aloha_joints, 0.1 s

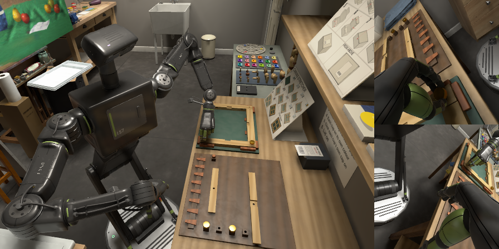R joints 82 45 -90 109 118 -72 -71, 346 -98 155, 0 1 -100, -62 78 0, 96, tips 15 -12 123, 21 106 124, 4 106 125, -13 107 122, -28 104 102. L joints 51 120 -104 127 139 -26 -99, 158 389 62, -2 -1 -100, -59 81 0, 19, tips 15 -29 124, 24 -63 125, 6 -63 125, -11 -43 56, -22 -42 51. Torso joints 443. Base. Camera 825 -369 926, -57 54 -61, 70 71 -3
[0.884, 2.090, -1.819, 2.220, 2.433, -0.457, -1.723, 0.20, 0.015, -0.029, 0.124, 0.024, -0.063, 0.125, 0.006, -0.063, 0.125, -0.011, -0.043, 0.056, -0.022, -0.042, 0.051, 1.433, 0.777, -1.565, 1.899, 2.056, -1.256, -1.239, 1.00, 0.015, -0.012, 0.123, 0.021, 0.106, 0.124, 0.004, 0.106, 0.125, -0.013, 0.107, 0.122, -0.028, 0.104, 0.102, 0.443, 0.000, 0.000, 0.000]

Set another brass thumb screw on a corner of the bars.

[0.893, 2.078, -1.839, 2.210, 2.435, -0.449, -1.733, 0.04, 0.018, -0.048, 0.119, 0.022, -0.053, 0.122, 0.006, -0.055, 0.121, -0.011, -0.044, 0.055, -0.021, -0.041, 0.052, 1.433, 0.777, -1.565, 1.899, 2.055, -1.255, -1.239, 1.00, 0.015, -0.012, 0.123, 0.021, 0.106, 0.124, 0.004, 0.106, 0.125, -0.013, 0.107, 0.122, -0.028, 0.104, 0.102, 0.443, 0.000, 0.000, 0.000]
